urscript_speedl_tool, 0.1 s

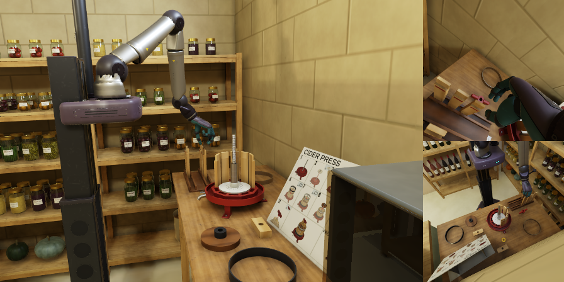R -44 306 1474, 0 100 -1, 98 0 18, 25, tips 15 27 125, 24 67 125, 7 67 125, -10 40 66, -21 39 60. Base. Camera 515, -1 20 98, 100 3 0

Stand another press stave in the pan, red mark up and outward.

speedl(in_tool([0.007, 0.006, 0.054, -0.04, 0.03, -0.03]), a=5)
rq_move(191)
set_thumb([0.000, 0.000, 0.000])
set_index([0.000, 0.000, 0.000])
set_middle([0.000, 0.000, 0.000])
set_ring([0.000, 0.000, 0.000])
set_little([0.000, 0.000, 0.000])
set_base([0.000, 0.000, 0.00])
